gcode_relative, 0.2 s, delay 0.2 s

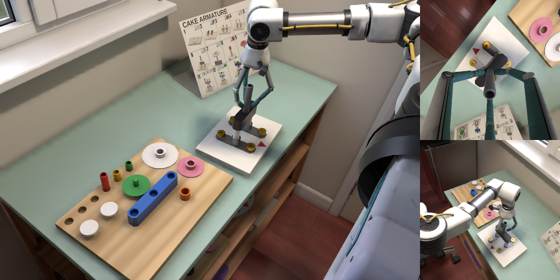R 468 -530 172, 1 -2 -100, 97 26 0, 28, tips 0 -21 198, 18 10 199, -18 10 199. Base. Camera 86 277 830, 39 -62 -69, -81 -58 7

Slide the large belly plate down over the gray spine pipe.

G91 G1 X-0.2 Y0.6 Z7.4 A0.0 B0.0 C0.0 S33.2
